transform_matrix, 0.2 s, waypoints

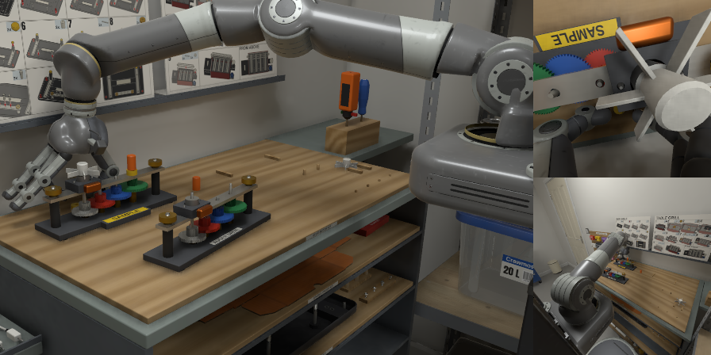R 795 303 921, 11 4 -99, 31 95 7, 31, tips 0 -28 158, 30 125 157, 0 26 160, -30 121 160. Base. Camera -183 1071 1375, 53 -79 -32, -82 -57 4
matrix: -0.945 0.309 0.106 0.795 0.315 0.948 0.042 0.303 -0.087 0.074 -0.993 0.921; gripper: 0.031; thumb: 0.000 -0.028 0.158; index: 0.030 0.125 0.157; middle: 0.000 0.026 0.160; ring: -0.030 0.121 0.160
base: 0.000 0.000 0.000

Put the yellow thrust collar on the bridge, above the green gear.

matrix: -0.945 0.309 0.111 0.802 0.316 0.948 0.049 0.301 -0.090 0.082 -0.993 0.907; gripper: 0.030; middle: 0.000 0.025 0.160; ring: -0.030 0.126 0.156
